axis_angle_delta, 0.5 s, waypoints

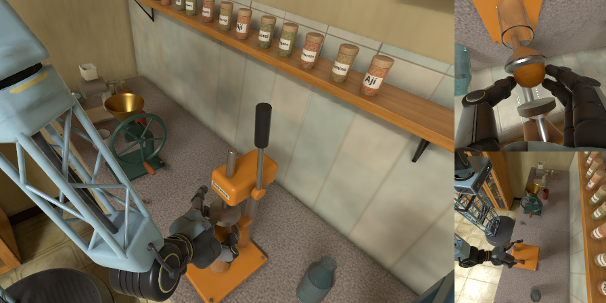R 557 -475 227, 78 26 -57, -10 95 29, 50, tips 0 -39 175, 30 36 178, 0 34 178, -30 95 176. Camera 277 -759 799, 54 55 -64, 76 -64 9

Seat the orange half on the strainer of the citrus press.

position: 1.3 -0.5 -0.8; rotation: -0.48 0.11 -0.87 0.6; gripper: 3.4; thumb: 0.0 1.6 -0.4; index: 0.0 -1.3 -0.3; middle: 0.0 -1.2 -0.3; ring: 0.0 0.0 0.0
